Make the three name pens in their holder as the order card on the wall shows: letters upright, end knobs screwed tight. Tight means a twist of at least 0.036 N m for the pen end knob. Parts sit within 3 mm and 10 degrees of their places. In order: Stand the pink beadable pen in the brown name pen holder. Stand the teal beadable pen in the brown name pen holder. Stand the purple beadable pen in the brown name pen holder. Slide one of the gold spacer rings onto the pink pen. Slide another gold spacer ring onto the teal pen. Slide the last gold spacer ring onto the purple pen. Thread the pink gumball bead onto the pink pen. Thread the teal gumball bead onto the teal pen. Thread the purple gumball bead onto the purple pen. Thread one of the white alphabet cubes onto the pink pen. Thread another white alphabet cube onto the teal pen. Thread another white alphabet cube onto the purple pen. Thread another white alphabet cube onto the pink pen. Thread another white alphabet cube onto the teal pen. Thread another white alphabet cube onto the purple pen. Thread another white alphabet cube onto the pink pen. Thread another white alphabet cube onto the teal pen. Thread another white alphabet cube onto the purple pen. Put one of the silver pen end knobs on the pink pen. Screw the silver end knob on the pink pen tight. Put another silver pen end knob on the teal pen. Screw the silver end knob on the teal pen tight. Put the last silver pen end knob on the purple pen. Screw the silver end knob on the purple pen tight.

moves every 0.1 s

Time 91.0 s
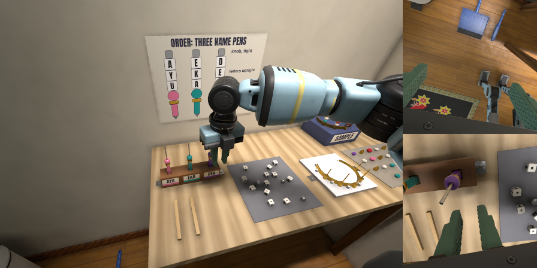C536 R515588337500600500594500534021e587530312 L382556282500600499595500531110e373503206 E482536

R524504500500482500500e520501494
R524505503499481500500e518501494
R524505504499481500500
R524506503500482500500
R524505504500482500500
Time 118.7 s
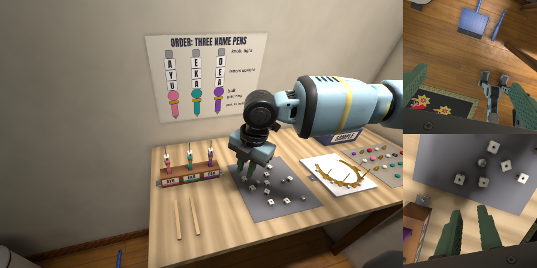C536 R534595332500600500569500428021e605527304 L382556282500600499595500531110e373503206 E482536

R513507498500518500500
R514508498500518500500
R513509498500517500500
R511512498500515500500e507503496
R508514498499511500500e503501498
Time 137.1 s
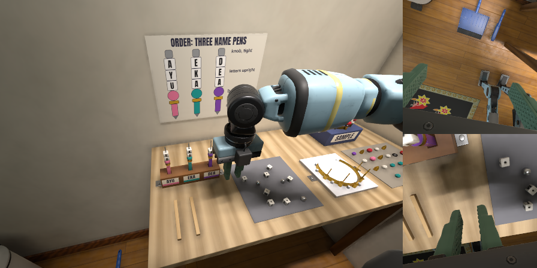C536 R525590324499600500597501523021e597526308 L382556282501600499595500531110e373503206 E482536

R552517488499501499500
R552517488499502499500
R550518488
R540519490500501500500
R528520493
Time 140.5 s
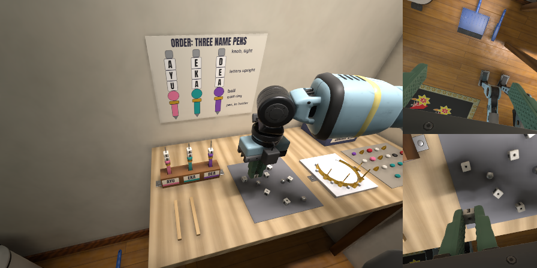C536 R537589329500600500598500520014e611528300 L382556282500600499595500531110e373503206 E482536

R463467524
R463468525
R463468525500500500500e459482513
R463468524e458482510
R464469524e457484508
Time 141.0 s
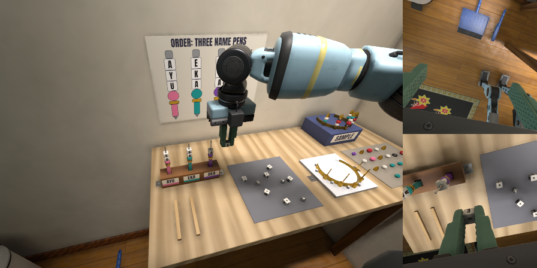C536 R517571342500600500598500521014e589519309 L382556282500600499595500531110e373503206 E482536

R469475521500499500500e462490506
R476482516
R486495509
R494504504
R499505502
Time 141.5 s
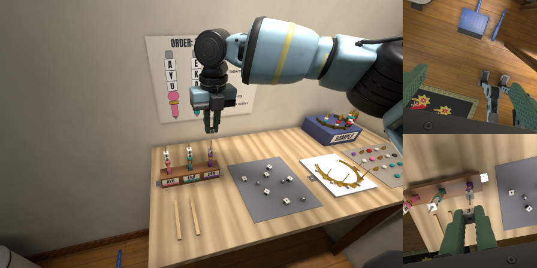C536 R508566348500600500598500522014e575517311 L382556282500600499595500531110e373504206 E482536

hold
hold
hold
R500507499500499500500
R500514499500497500500
R500516500
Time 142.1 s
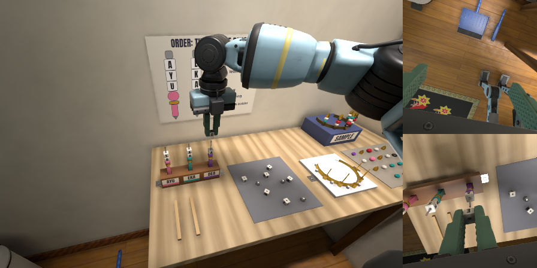C536 R508569348500600500597500524014e576519312 L382556282500600499595500531110e373504206 E482536

R500514500
R500512499
R500510500
hold
hold
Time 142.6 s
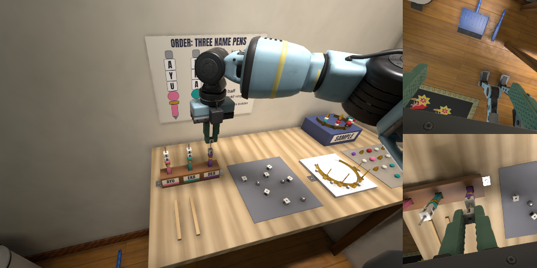C536 R508575348500600500597500525014e576521312 L382556282500600499595500531110e373504206 E482536

hold
hold
R501511500
R501520500
R500519500e502507501
R499511500500499500510e499500500
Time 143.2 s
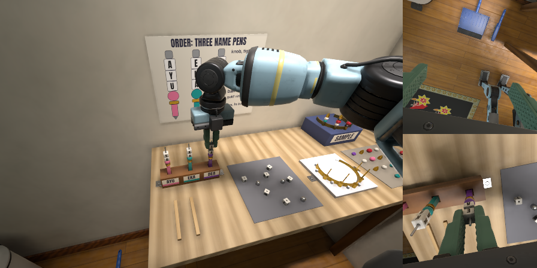C536 R508581348500600500597500524014e577524313 L382556282500600499595500531110e373504206 E482536

R500505500500499500507
R500501500
hold
hold
hold
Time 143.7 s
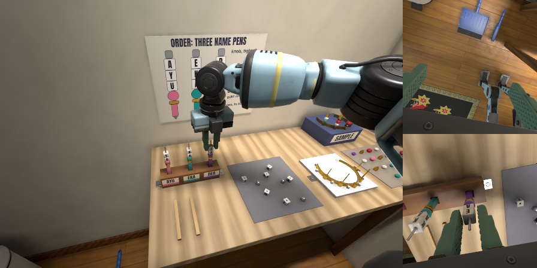C536 R508582348500600500597500525021e577523313 L382556282500600499595500531110e373503206 E482536

R500500500
R502499493
R505496480500501500500
R513496473501504500500
R525500476500509500500
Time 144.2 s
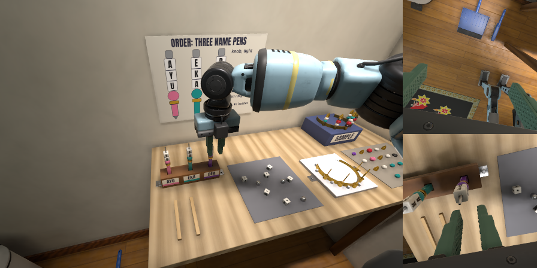C536 R512581339500600501598500521021e582522312 L382556282501600499595500531110e373504206 E482536

R533505484500514500500
R536508494500517500500
R536510500499518500500e532504489
R536511502499518500500e530504488
R536511502500519500500
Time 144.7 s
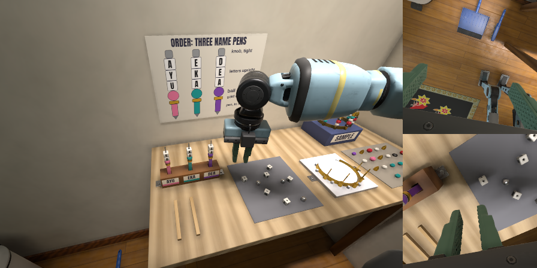C536 R532586337500600500599500489021e600524306 L382556282501600499595500531110e373503206 E482536

R536511502500519500500
R536510502500518500500
R537511502500518500500
R537511502500518500500
R536511502500518499500e524506483
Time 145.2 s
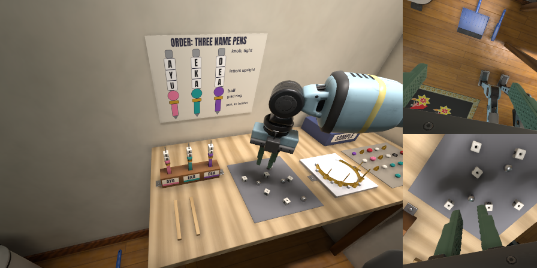C536 R551592338499600501590501456021e615530297 L382556282500600499595500531110e373503206 E482536

R536511502499519499500e520504484
R536510503500519500500
R536511503500518500500
R535511502500518500500
R531513502500516500500
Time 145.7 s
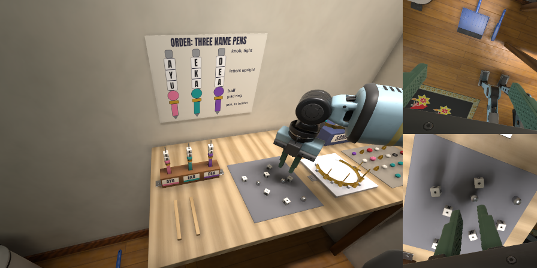C536 R571598339499600500569501427021e627534288 L382556282500600499595500531110e373503206 E482536

R525516501500513500500
R516516501500508499500
R508513501500504499500
R503508500
hold
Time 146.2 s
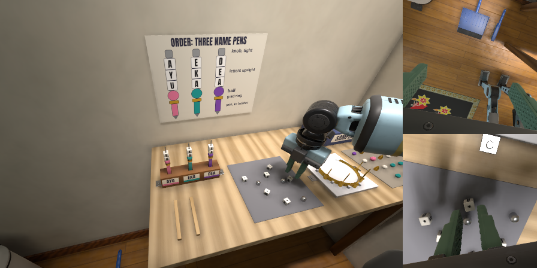C536 R577604339500600500561500421021e630537284 L382556282500600499595500531110e373503206 E482536

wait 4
R499499500
hold
hold
hold
R500508501
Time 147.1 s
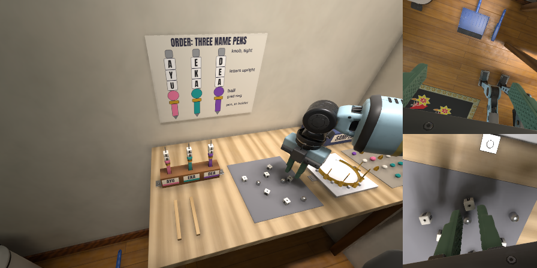C536 R577604339500600500561500421021e630537284 L382556282500600499595500531110e373503206 E482536

R500515501
R500517500
R500514500
R500510500
R500506500
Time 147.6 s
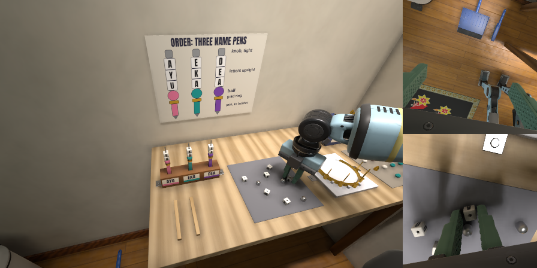C536 R577611340500600500561500421021e629539286 L382556282500600499595500531110e373503206 E482536

R500503500
hold
hold
R500500500500499500479
hold
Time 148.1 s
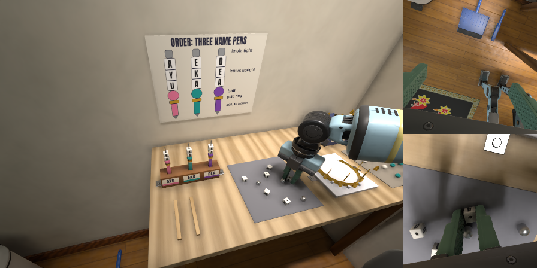C536 R577612340500600500562500421014e629539286 L382556282500600499595500531110e373503206 E482536

hold
hold
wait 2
R500486500e501494497
R498472500500497501500e500491498
R482468500500491501500e493486506
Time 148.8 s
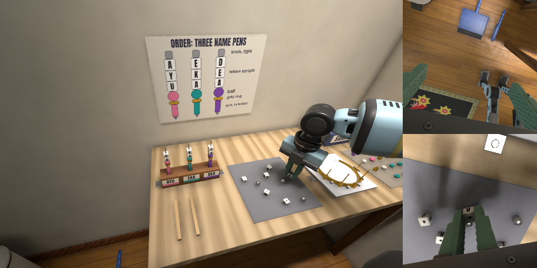C536 R576605340499600500564501423014e629538285 L382556282500600499595500531110e373503206 E482536

R466472499499486500500e483485517
R455475501500485499500e475485524
R451479501500485500500
R450481500500485500500
R450481500500485500500
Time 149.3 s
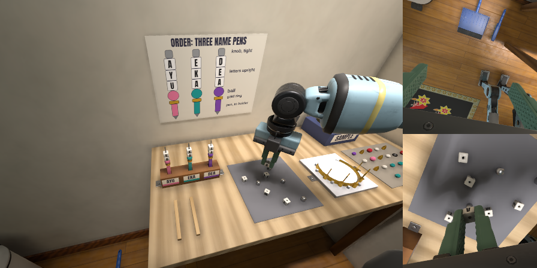C536 R551592340500600500583500444014e617530297 L382556282500600499595500531110e373503206 E482536

R450481500500485500500e464486522
R450481500500485501500e463484519
R450480500500485501500
R450481500500485500500
R450482500500485500500
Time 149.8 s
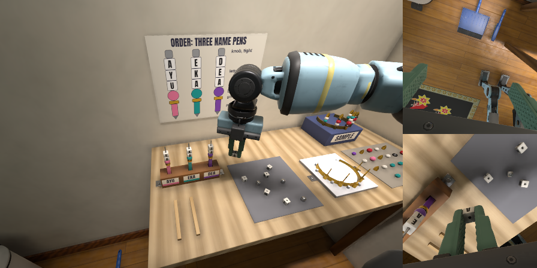C536 R523581340500600500595500470014e595523307 L382556282500600499595500531110e373503206 E482536

R450481500500485501500e457489511
R451480500500485500500e455488508
R451480500500485500500e454491506
R450481500500485501500e453494504
R450482501500485501500e451494501
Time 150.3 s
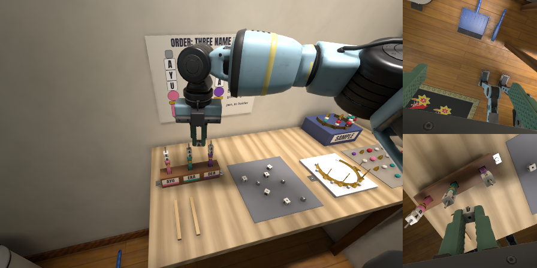C536 R496571340499600499600501498014e570518312 L382556282500600499595500531110e373503206 E482536

R450482500501485500500
R452482500501485500500
R460487500500488500500
R470494500500491500500
R483501500
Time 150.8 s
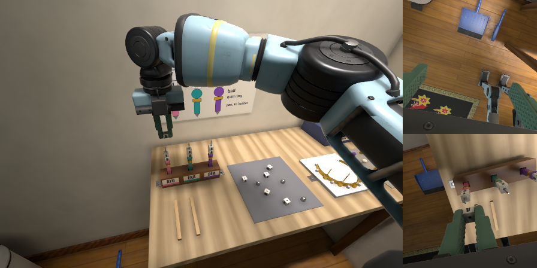C536 R475564340500600500598500521014e546517310 L382556282500600499595500531110e373503206 E482536

R493505501501498501500
R499504501
hold
hold
hold
R500505499499499499500
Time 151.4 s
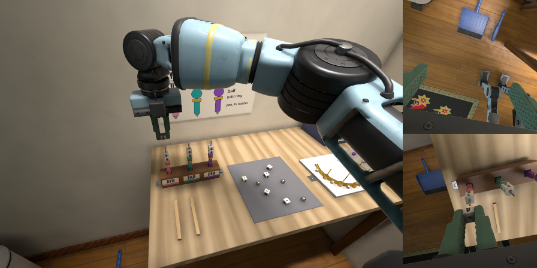C536 R474566340499600500598500522014e545518310 L382556282500600499595500531110e373503206 E482536

R500511498499497499500
R499515498
R500516499500499500500e501504502
R500514500
R500511500
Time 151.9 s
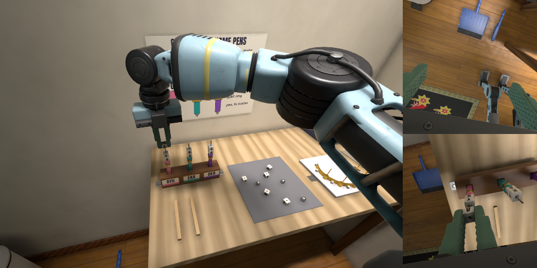C536 R474573340500600499597500525014e545521310 L382556282500600499595500531110e373504206 E482536

R500507499
hold
R500500500
hold
hold
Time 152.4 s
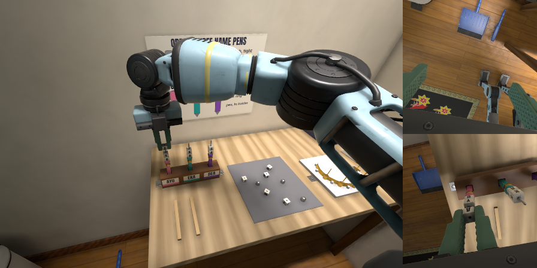C536 R474574340500600499597500524014e545522311 L382556282500600499595500531110e373504206 E482536

R500505500
R500509500
R500509500
R500506500500499500510
R500503500500499500507
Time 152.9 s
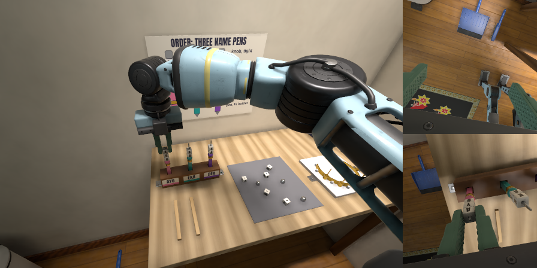C536 R474578340500600499597500525023e545523311 L382556282500600499595500531110e373503206 E482536

hold
hold
hold
hold
R504497487
R509495475
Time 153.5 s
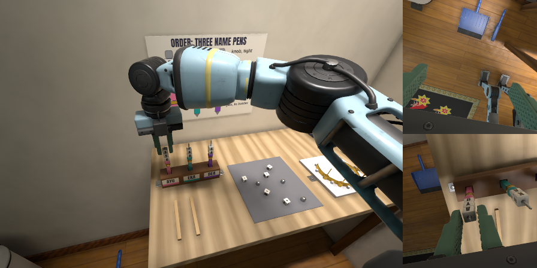C536 R474578337500600499597500525021e547523311 L382556282500600499595500531110e373503206 E482536

R521497471501500500500e531488502
R533502474501499500500e539491503
R543507483e546497503
R548512491499498500500e550501501
R551514495499498500500
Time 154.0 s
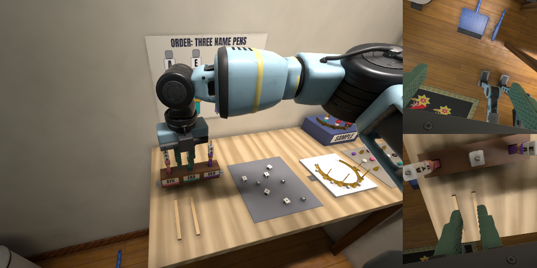C536 R492580326500600501596500527021e568520313 L382556282501600499595500531110e373504206 E482536

R551513495499498500500
R551513495
R551513495500498500500
R550513495500498500500e548508486
R550514495500498499500e546507483
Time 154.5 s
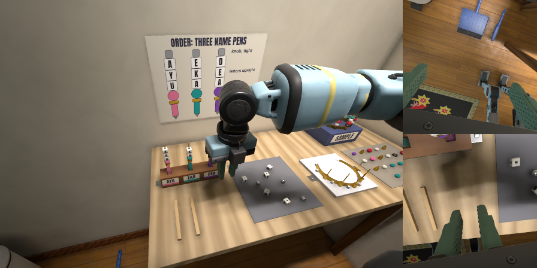C536 R520587323499600500595500530021e596525308 L382556282501600499595500531110e373503206 E482536

R550513495500498499500
R551513495499498500500
R550513495499498500500
R550513495500498499500
R549514495500498499500
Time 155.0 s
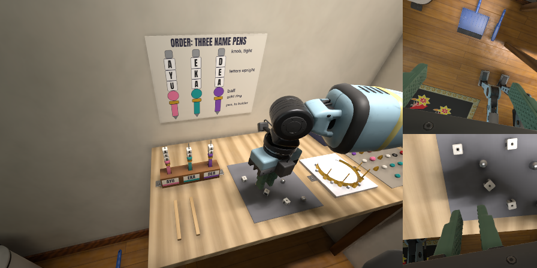C536 R547594321500600500594500534021e620532294 L382556282501600499595500531110e373504206 E482536

R547516495e534512467
R536517496500499500500e526512473
R524516497e516509481
R513514498e508506491
R505509500
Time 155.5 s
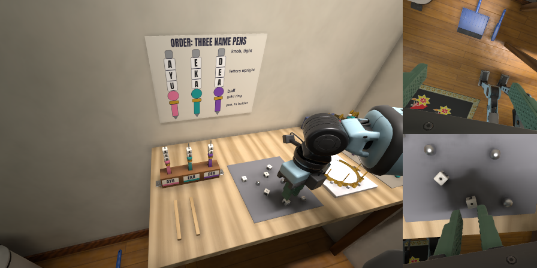C536 R565603319500600500593500536021e632538282 L382556282500600499595500531110e373504206 E482536

R501505500
hold
hold
hold
R500507501500499500500
R500514501500498500500
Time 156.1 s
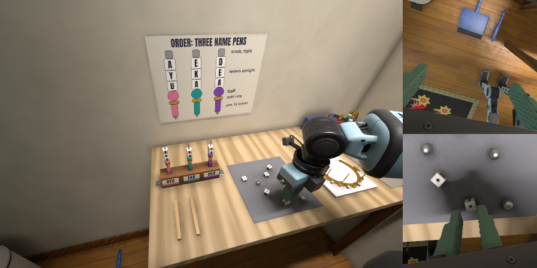C536 R565605319500600500593500536021e632539282 L382556282500600499595500531110e373504206 E482536

R500516501
R500514500
R500511500
R499507500
hold
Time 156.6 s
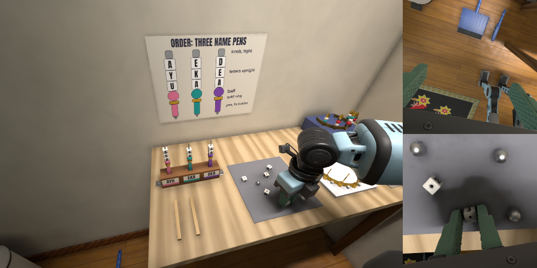C536 R565612319500600500593500537021e631541283 L382556282500600499595500531110e373504206 E482536

hold
R500500500500500500479
hold
hold
hold
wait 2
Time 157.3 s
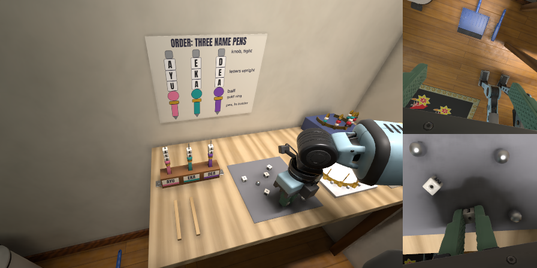C536 R565612319500600500593500537014e631541283 L382556282500600499595500531110e373504206 E482536

hold
hold
R500485500
R498471501
R484466505499501500500
R468468511499502499500e477481526
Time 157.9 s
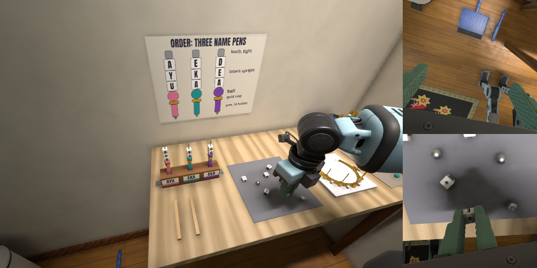C536 R560601321500600500593500536014e630538285 L382556282500600499595500531110e372504206 E482536

R458472515500503499500e467479533
R455475515500503500500e462479532
R455476515500503500500
R455476515500503500500
R454477515500503501500
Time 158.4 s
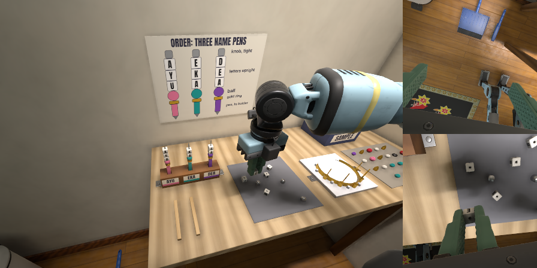C536 R536587329501600499595500531014e610527301 L382556282500600499595500531110e373503206 E482536

R454477515500502501500
R455476515500502500500e457483516
R455476516501503500500
R454476516501503500500
R454477515500503500500
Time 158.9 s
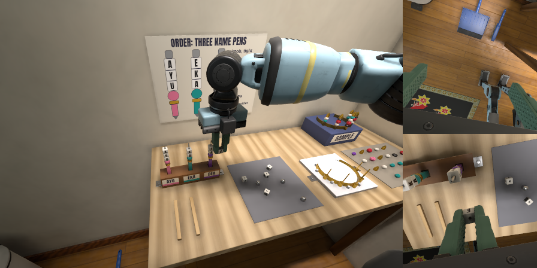C536 R511573337500600499597500526014e585520310 L382556282500600499595500531110e373503206 E482536

R455477515500503500500
R457478514e452489502
R463483512501502500500
R472490510
R484499506
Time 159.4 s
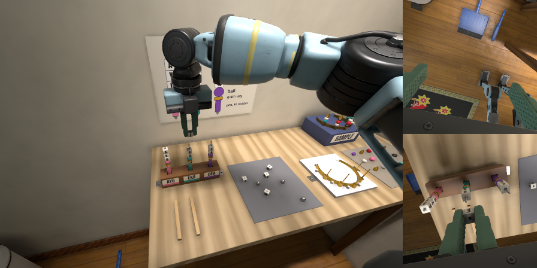C536 R492565344501600499597499523014e562516311 L382556282500600499595500531110e373504206 E482536

R494504503
R499504501
R500502500500501501500
hold
R500500500500500500500
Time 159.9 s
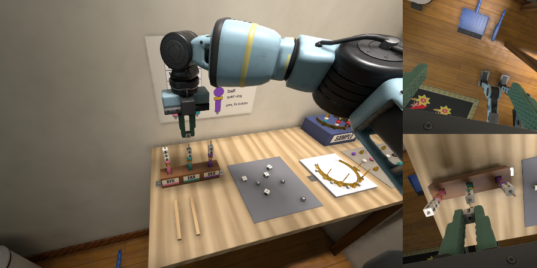C536 R491566344500600500598500522014e560517312 L382556282500600499595500531110e373504206 E482536

R500501500
R500506500500498500500
R500512499500496500500
R501515499
R501514500
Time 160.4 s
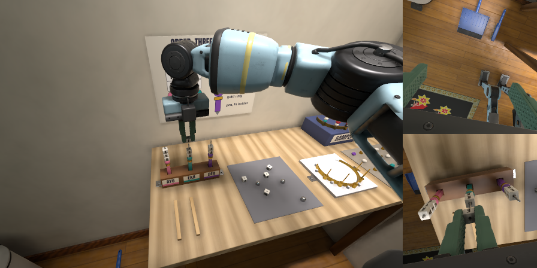C536 R491571344500600500597500526014e561519312 L382556282500600499595500531110e373504206 E482536

R500511500
R499509500
R500505500
hold
hold
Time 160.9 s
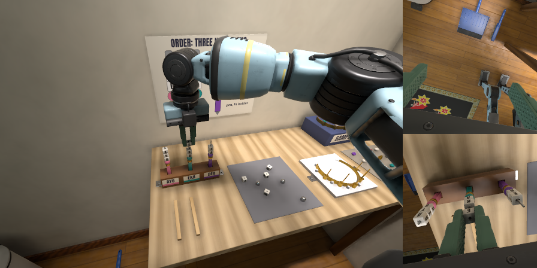C536 R491574344500600500597500525014e561521313 L382556282500600499595500531110e373504206 E482536

hold
R500501500
R500505500
R500509500e500501500
R499509500
R499506500500500500510
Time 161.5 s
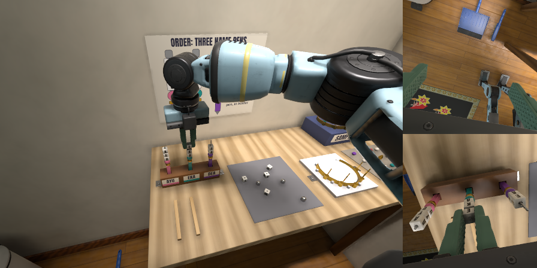C536 R491577344500600500597500525014e561521313 L382556282500600499595500531110e373503206 E482536

R500503500500500500507
hold
hold
hold
hold
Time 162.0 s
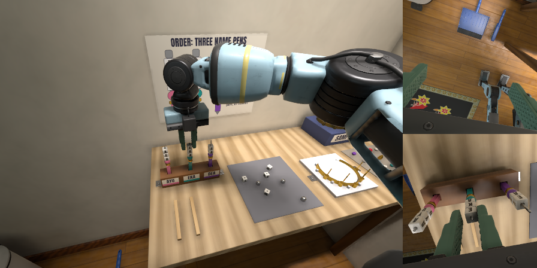C536 R491578344500600500597500526021e561521313 L382556282500600499595500531110e373503206 E482536

R504497486
R511495474
R526499477501497501500
R540507488500495501500e543500497
R548513502499494500500e545506496
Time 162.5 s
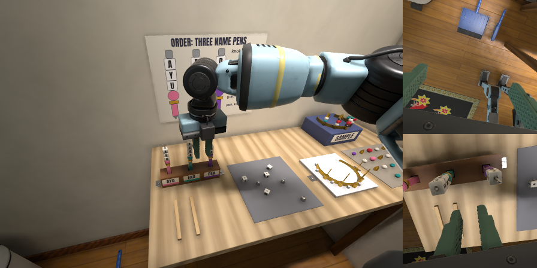C536 R504579335499600501595500530021e575520312 L382556282501600499595500531110e373504206 E482536

R550516511499493500500e542510495
R550517515500493500500e541512493
R551517516500493500500e541512490
R551517515500492500500e537512489
R550518515500492499500
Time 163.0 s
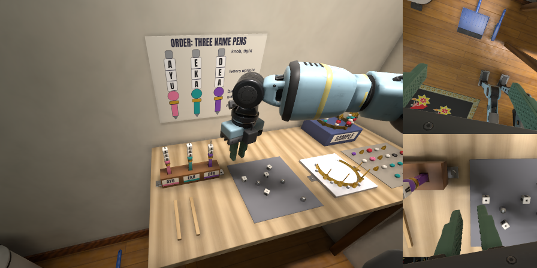C536 R531588343499600500590501543021e598527308 L382556282500600499595500531110e373504206 E482536

R550517515500493499500
R551517515500493500500
R551517516500493500500e529511484
R548518515500494500500e523509486
R538519512500495500500e515509491
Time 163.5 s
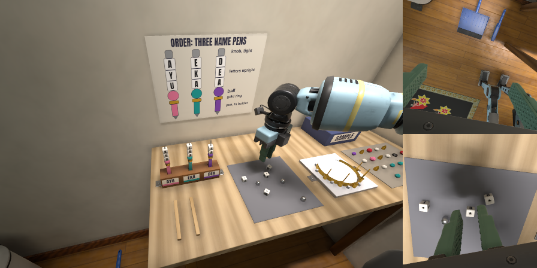C536 R558598351499600500584501554021e613533300 L382556282500600499595500531110e373503206 E482536

R527520509500496500500
R515516505
R507511502
R502505500
hold
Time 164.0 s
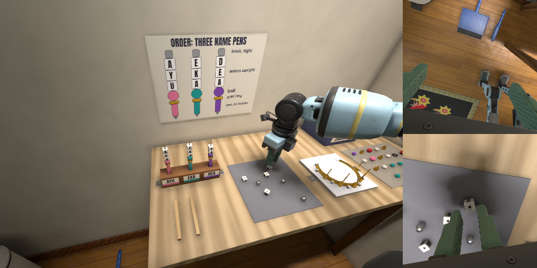C536 R564604353499600500583500556021e617537298 L382556282500600499595500531110e373503206 E482536

R499500500
hold
R499501500
R500507500500499499500
R500514500
R500516500
R500514500
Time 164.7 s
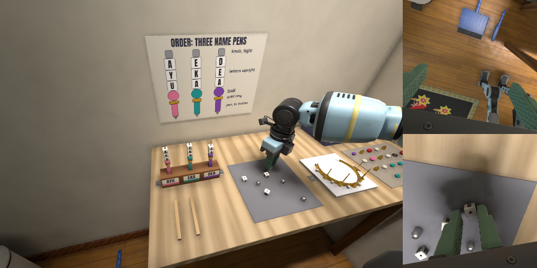C536 R564609353500600500582500557021e616538298 L382556282500600499595500531110e373503206 E482536

R500510500
R500507500
hold
hold
R500500500500500500479
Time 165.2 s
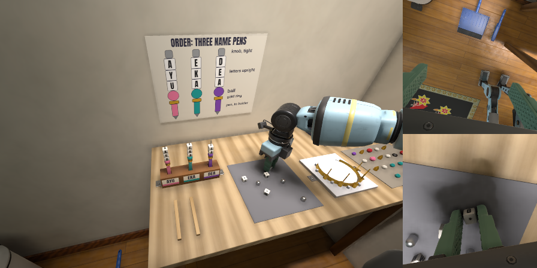C536 R564612353500600500582500557021e616540299 L382556282500600499595500531110e373503206 E482536

hold
hold
hold
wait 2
R500487500500501501500
R497473500
